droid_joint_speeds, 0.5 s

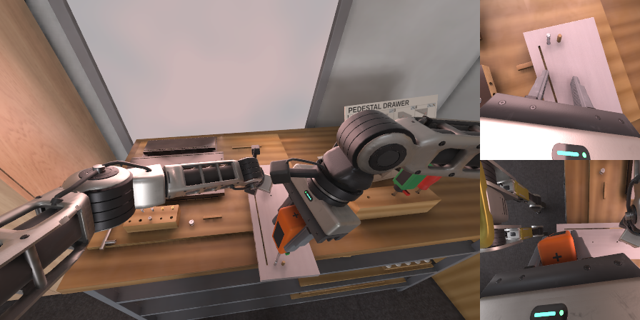R joints 84 58 -84 140 93 -73 -20, 278 -108 219, -2 35 -93, 98 18 5, 42. L joints 69 -3 -99 63 -135 50 -126, 544 -115 50, 51 -27 -82, -49 -87 -2, 44. Torso joints 480. Base. Camera 119 -7 542, 75 -8 -66, -10 -99 0

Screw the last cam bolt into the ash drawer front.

[0.00, 0.00, 0.00, 0.00, -0.01, 0.00, 0.00, 0.71, 0.00, 0.00, 0.00, 0.00, 0.00, 0.00, 0.00, 0.60, 0.000, 0.000, 0.000, 0.000]
